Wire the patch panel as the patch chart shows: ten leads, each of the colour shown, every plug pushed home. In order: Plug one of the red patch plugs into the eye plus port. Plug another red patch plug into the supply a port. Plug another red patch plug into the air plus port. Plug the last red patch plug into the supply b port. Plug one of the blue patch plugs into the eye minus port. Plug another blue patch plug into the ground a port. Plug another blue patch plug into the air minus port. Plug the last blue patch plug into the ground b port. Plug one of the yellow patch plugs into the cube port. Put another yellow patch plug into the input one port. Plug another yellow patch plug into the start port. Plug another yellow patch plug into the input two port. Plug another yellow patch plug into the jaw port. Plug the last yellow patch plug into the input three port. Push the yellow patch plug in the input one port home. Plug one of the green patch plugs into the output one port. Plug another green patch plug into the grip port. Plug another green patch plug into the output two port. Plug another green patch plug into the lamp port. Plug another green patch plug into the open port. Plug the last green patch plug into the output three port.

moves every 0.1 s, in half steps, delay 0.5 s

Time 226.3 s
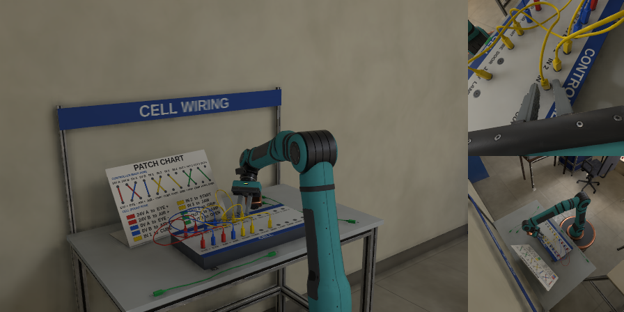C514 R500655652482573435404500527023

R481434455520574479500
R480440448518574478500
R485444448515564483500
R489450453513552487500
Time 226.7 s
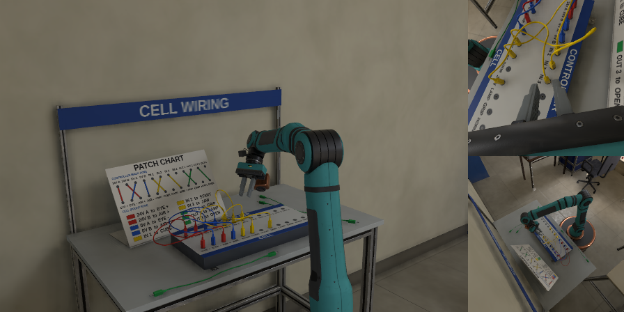C514 R502637656469580449415500552023

R496464469507534493500
hold
hold
hold
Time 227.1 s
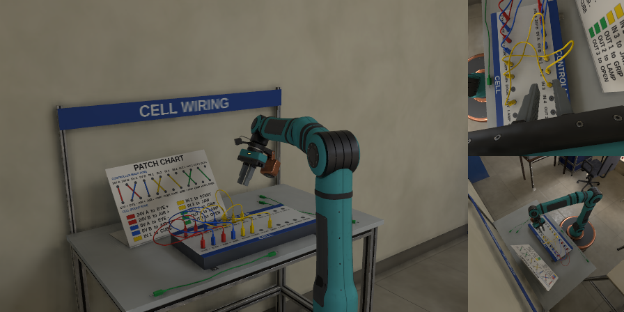C514 R499626649462589473444501583023

hold
hold
R494516494499500502500
R487536490498504503500
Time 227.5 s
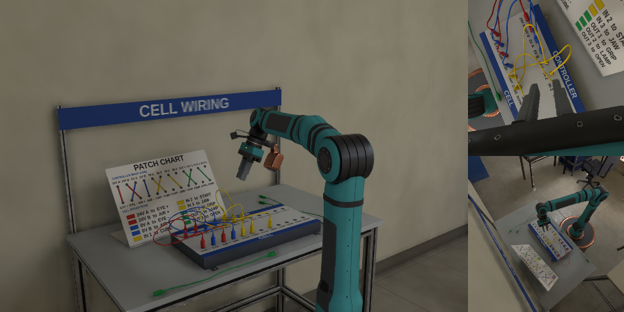C514 R498620644462591484461500592023

R481558486496508510500
R477570484495510516500
R473580483495510516500
R473584483
R472586485499504506500
